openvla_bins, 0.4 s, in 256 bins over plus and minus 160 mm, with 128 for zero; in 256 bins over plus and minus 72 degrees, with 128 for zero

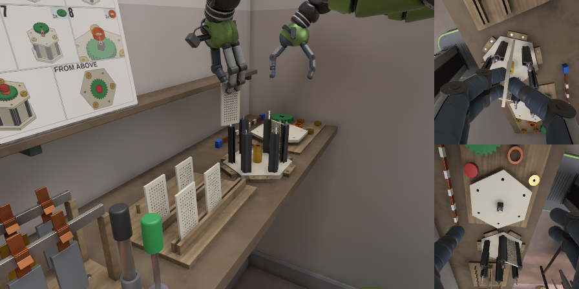R 236 -226 965, -4 98 17, 94 10 -32, 100, tips 0 -59 145, 12 58 147, -12 57 146. L 30 -134 685, 21 90 37, -55 -21 81, 0, tips 0 8 145, 12 -7 147, -12 -8 147. Base. Camera 351, -3 -93 -36

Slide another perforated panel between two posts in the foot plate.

128 128 128 128 128 128 202 128 128 128 128 128 128 128 128 128 168 95 181 130 166 143 0 128 128 128 128 128 128 128 128 128 128 128 128
